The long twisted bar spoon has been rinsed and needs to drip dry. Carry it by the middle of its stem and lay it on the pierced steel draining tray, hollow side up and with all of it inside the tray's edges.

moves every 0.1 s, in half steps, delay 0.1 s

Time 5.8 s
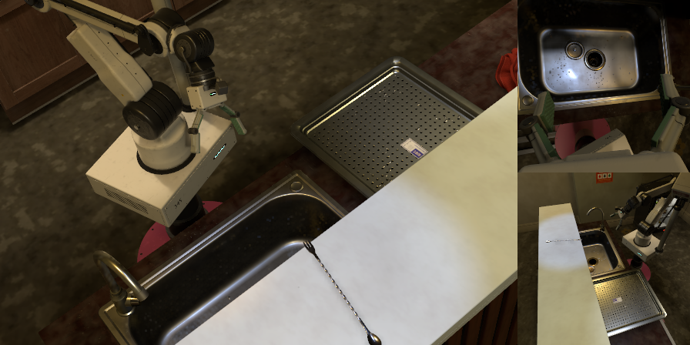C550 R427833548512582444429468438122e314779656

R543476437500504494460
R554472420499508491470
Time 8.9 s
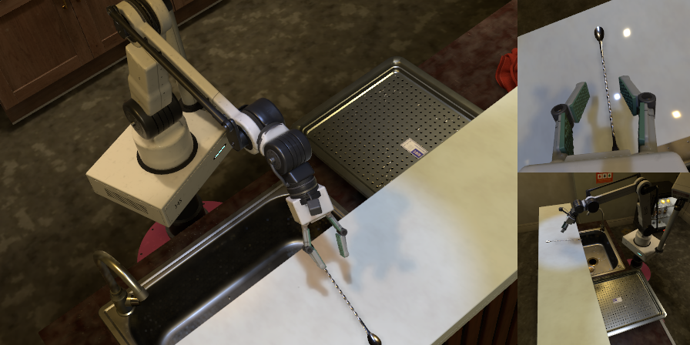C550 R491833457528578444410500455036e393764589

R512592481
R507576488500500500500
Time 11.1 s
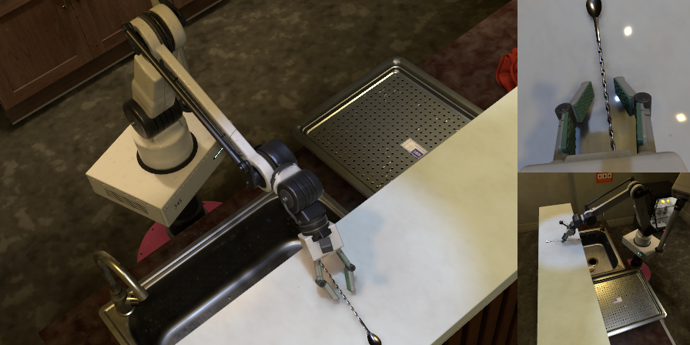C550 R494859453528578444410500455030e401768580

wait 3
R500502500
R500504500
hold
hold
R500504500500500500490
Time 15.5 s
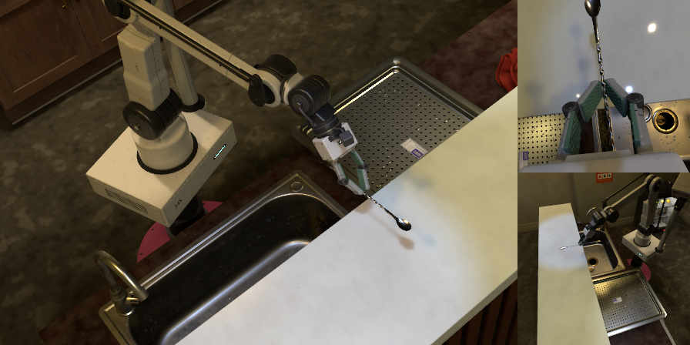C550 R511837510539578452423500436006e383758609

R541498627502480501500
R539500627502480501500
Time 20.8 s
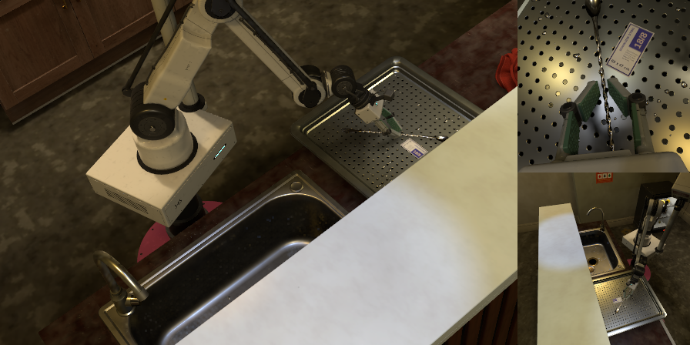C550 R544919619560578484475500403020e435778623

R500494500500500500540
R500488500500500500540
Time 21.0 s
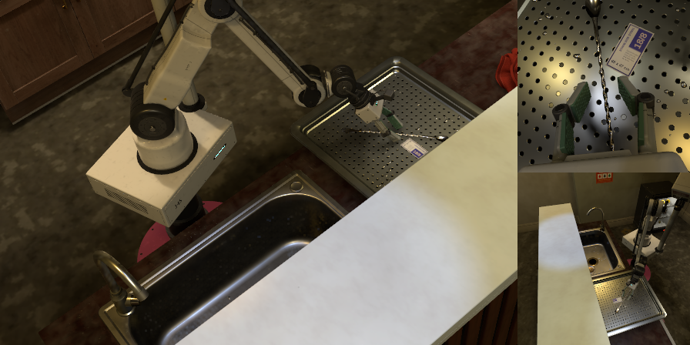C550 R544918619560578484475500403047e434778623

R500478500500500500540
R497458501500500500540
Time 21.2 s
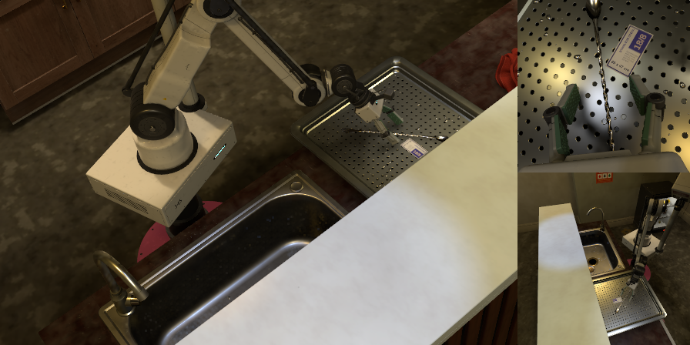C550 R544917619560578484475500403076e434778623

R493438502500500500540
R485416505500500500529
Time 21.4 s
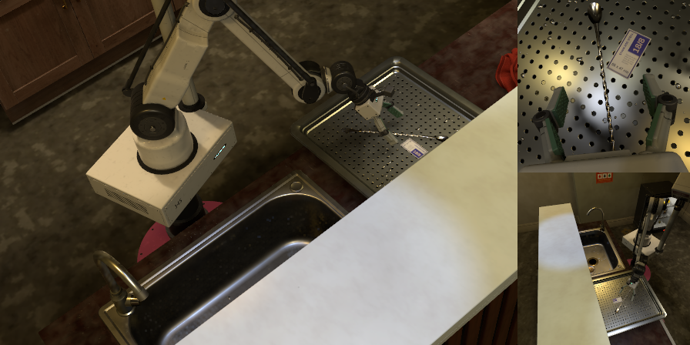C550 R544913619560579484475500403104e431776623

R476402506
R469394507
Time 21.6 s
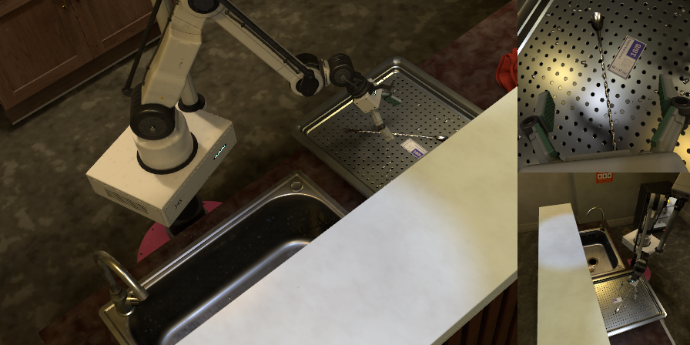C550 R543906620560579484475500403126e425772623

R464394510
R464406510
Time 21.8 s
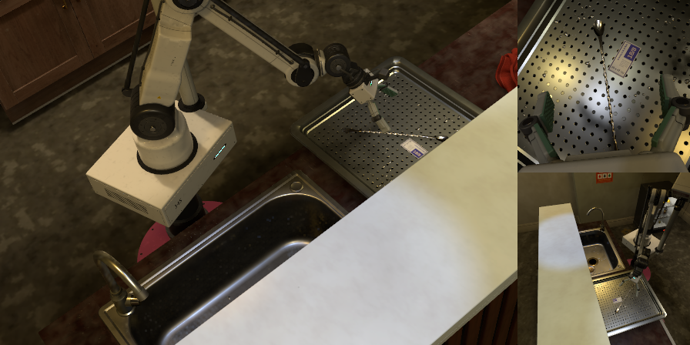C550 R540896620559579484475500403126e416767622

R466424510
R474444507
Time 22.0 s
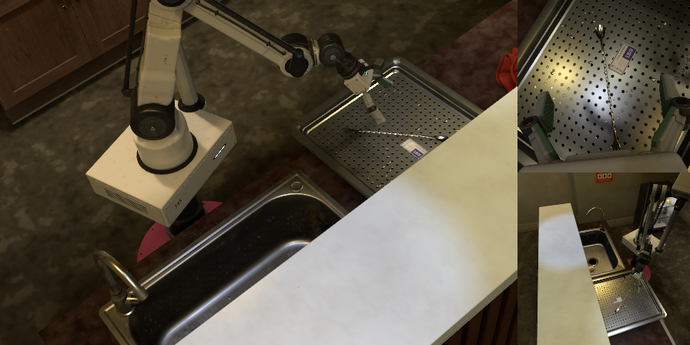C550 R537888621559579484475500403126e407764622

R481462505
hold
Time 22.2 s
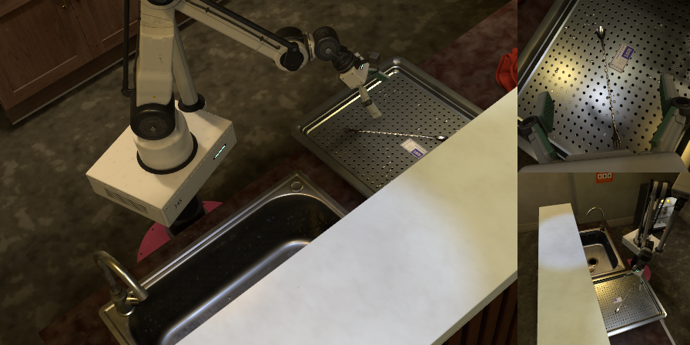C550 R534883622560579484475500403126e401762622

hold
R500498500
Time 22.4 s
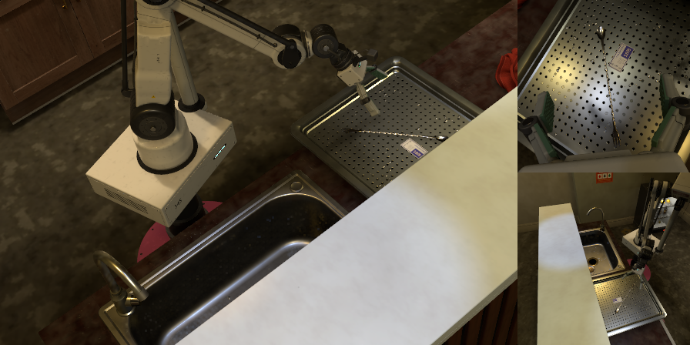C550 R533882622560579484475500403126e398761621

hold
hold
hold
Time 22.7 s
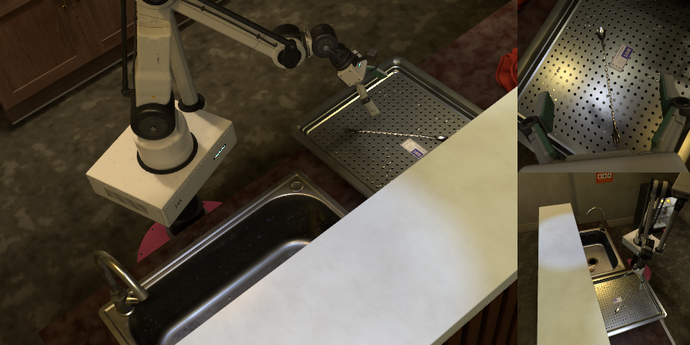C550 R533881622560579484475500403126e398761621

hold
hold
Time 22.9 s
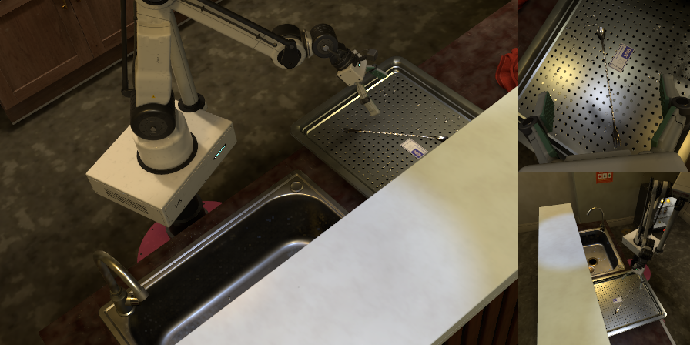C550 R533881622560579484475500403126e398761621

hold
hold
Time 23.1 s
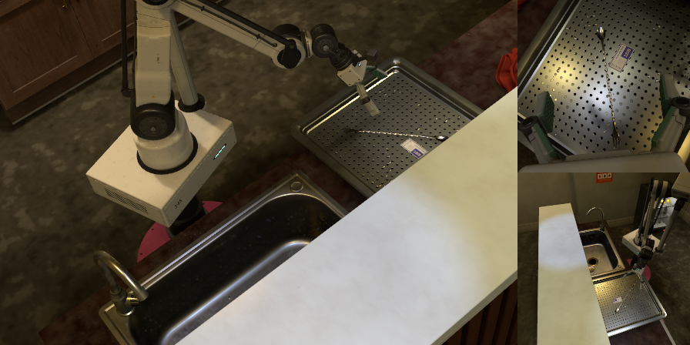C550 R533881622560579484475500403126e398761621

hold
hold
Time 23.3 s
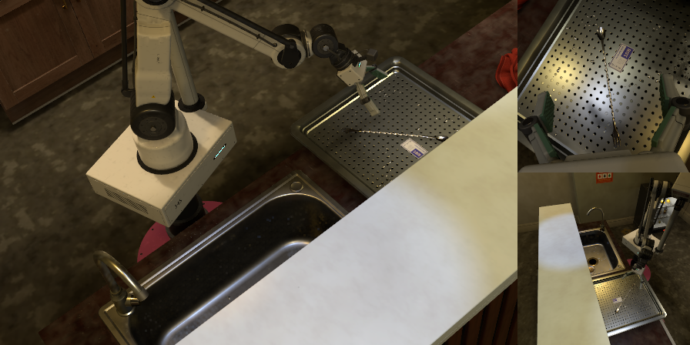C550 R533881622560579484475500403126e398761621

done
